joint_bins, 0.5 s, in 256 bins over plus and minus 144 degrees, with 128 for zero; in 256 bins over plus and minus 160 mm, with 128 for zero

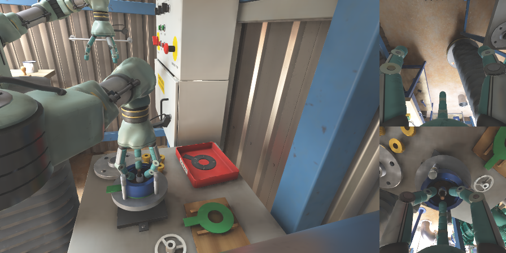R joints 67 74 -71 125 -133 111 -59, 367 -364 124, 0 0 -100, -29 -96 0, 30, tips 0 -23 147, 19 12 147, -20 12 147. L joints 117 46 -96 109 -108 119 -54, 439 221 329, 0 0 -100, 21 -98 0, 142, tips 0 82 147, 71 -41 147, -71 -41 147. Torso joints 379. Base. Camera 235 -782 462, 51 74 -43, 84 -54 5

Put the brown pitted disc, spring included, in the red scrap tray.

128 128 128 128 128 128 128 33 128 130 127 125 126 127 130 126 127 128 128 128 128 128 128 128 255 128 128 128 128 128 128 128 128 128 128 128 128 128
